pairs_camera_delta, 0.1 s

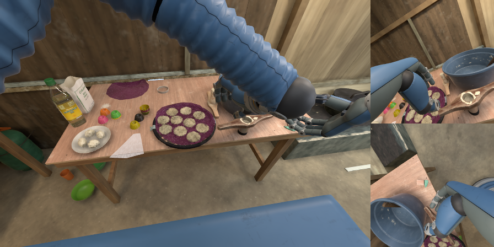R 493 -67 644, -57 -35 74, 25 78 57, 60, tips 27 32 198, 37 118 199, 7 117 199, -22 119 194. L 197 -76 604, 1 39 92, 27 89 -38, 59, tips 27 -33 198, 37 -118 200, 7 -117 199, -22 -119 194. Camera 599, 0 -72 -70

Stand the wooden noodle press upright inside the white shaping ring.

R: position x=+0 y=+21 z=+21 rotation rx=+0.1 ry=+0.0 rz=+0.0 grip=-1 index index_x=+0 index_y=+0 index_z=+0 middle middle_x=+0 middle_y=+0 middle_z=+0 ring ring_x=+0 ring_y=+0 ring_z=+0 | L: position x=+0 y=+21 z=+21 grip=+1 thumb thumb_x=+0 thumb_y=+0 thumb_z=+0 index index_x=+0 index_y=+0 index_z=+0 middle middle_x=+0 middle_y=+0 middle_z=+0 ring ring_x=+0 ring_y=+0 ring_z=+0
